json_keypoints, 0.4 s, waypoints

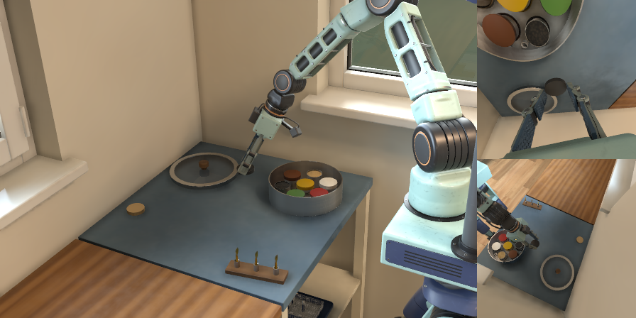R 602 -118 118, 43 15 -89, -35 94 -1, 50. Base. Camera -254 1245 990, 48 -74 -47, -85 -52 -5
{"arm": {"points": [551.0, -136.9, 224.8, 614.6, -151.2, 118.2, 589.9, -85.7, 117.6]}, "base": [0.0, 0.0, 0.000]}

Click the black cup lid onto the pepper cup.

{"arm": {"points": [470.8, -178.7, 222.8, 533.7, -180.2, 116.2, 505.1, -126.7, 115.9]}}
